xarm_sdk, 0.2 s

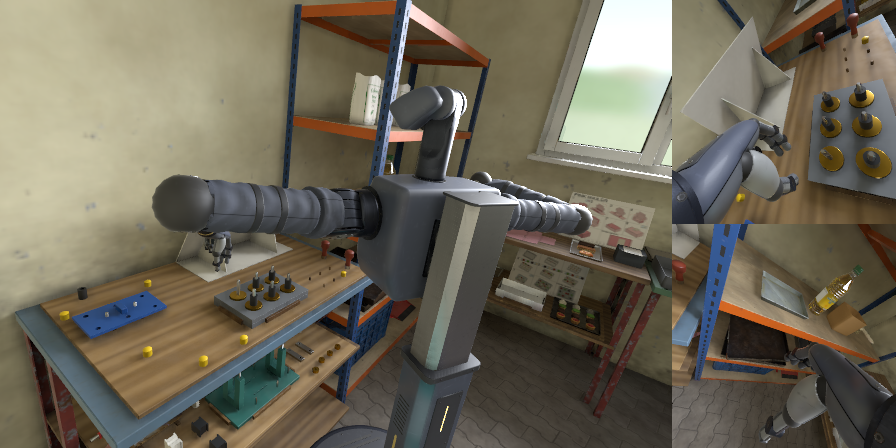R 391 -430 230, 0 0 -100, 100 5 0, 96, tips 15 -12 123, 21 106 124, 4 106 125, -13 107 122, -28 104 102. L 363 432 150, 0 0 -100, -89 46 0, 34, tips 15 -22 124, 24 -72 125, 6 -71 125, -10 -41 66, -22 -40 59. Base. Camera -585 569 632, 84 -44 -33, -42 -90 12
right.set_servo_cartesian([391.1, -430.1, 229.5, 179.8, 0.0, 92.6])
right.set_gripper_position(850)
right.move_thumb(15.0, -12.0, 123.1)
right.move_index(21.1, 105.6, 124.2)
right.move_middle(4.0, 106.3, 125.3)
right.move_ring(-12.5, 106.7, 121.6)
right.move_little(-28.1, 104.4, 102.2)
left.set_servo_cartesian([362.7, 431.8, 150.4, 180.0, -0.3, -117.4])
left.set_gripper_position(305)
left.move_thumb(14.8, -22.2, 124.3)
left.move_index(24.2, -71.8, 124.9)
left.move_middle(6.2, -71.4, 125.0)
left.move_ring(-10.3, -40.8, 65.6)
left.move_little(-21.6, -39.5, 59.0)
base.move(0.0, 0.0, 0.0)

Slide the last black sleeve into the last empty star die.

right.set_servo_cartesian([390.8, -430.5, 229.5, 179.8, -0.1, 92.6])
right.move_thumb(14.9, -12.0, 123.1)
left.set_servo_cartesian([394.9, 473.7, 152.9, 179.9, -0.1, -107.9])
left.set_gripper_position(307)
left.move_thumb(14.9, -22.0, 124.3)
left.move_index(24.2, -71.9, 124.9)
left.move_middle(6.2, -71.5, 125.0)
left.move_ring(-10.3, -39.8, 66.4)
left.move_little(-21.4, -38.6, 59.6)
